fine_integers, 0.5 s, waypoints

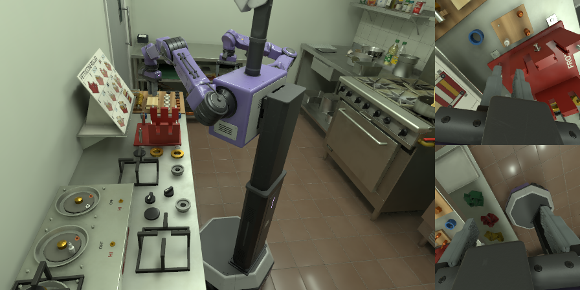R 386 -350 247, 0 0 -100, -87 -50 -1, 94. L 602 25 184, -1 0 -100, -100 -2 1, 19. Base. Camera -416 963 771, 44 -71 -55, -82 -57 9
38609,-35033,24732,-27155,15692,-15,9400,60209,2531,18361,22429,-21924,-122,1942,0,0,0

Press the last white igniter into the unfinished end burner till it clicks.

38567,-34995,24740,-27157,15694,-8,9400,60484,1989,8513,22111,-22304,46,1942,1,0,0
